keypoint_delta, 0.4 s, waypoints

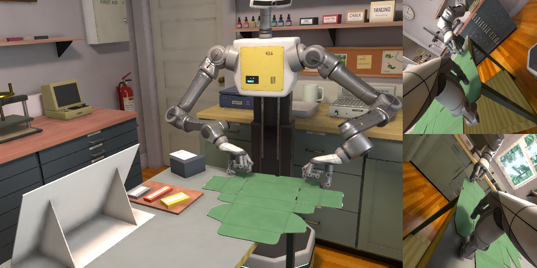R 139 627 1410, 8 94 -33, 85 -24 -47, 28, tips 15 20 122, 17 81 123, 7 47 80, -11 44 71. L 422 632 1294, -32 94 -12, 87 24 -43, 28, tips 15 -20 122, 17 -81 124, 7 -47 80, -11 -43 71. Base. Camera 637, -1 30 96, 100 5 0

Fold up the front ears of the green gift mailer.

R504492497513497495495502506t500500500i500501500m500500500r500500500 L493492499495499503503501499t500499499i499501500m500499501r500500499 B500500500
